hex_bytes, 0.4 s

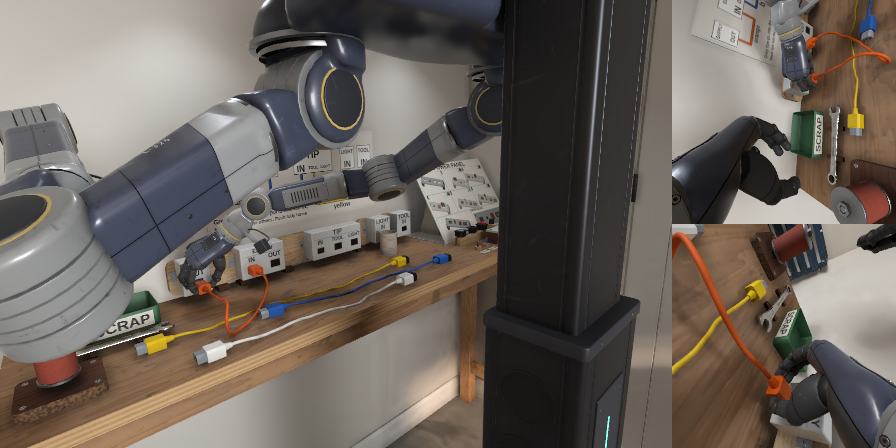R -331 310 832, -31 88 37, -80 -3 -61, 25, tips 15 26 124, 24 66 126, 7 66 125, -10 43 56, -22 42 51. L -432 159 599, -46 88 7, -14 0 -99, 38, tips 16 -20 124, 23 -73 126, 7 -73 125, -10 -41 65, -21 -39 59. Base. Camera 1250, -1 21 98, 100 6 0

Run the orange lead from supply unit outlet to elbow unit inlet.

79F7FE8318037F57DCE498008008008008008008008008008008008008008008008008008008008008009B5800800800800800800800800800800800800800800800800800800
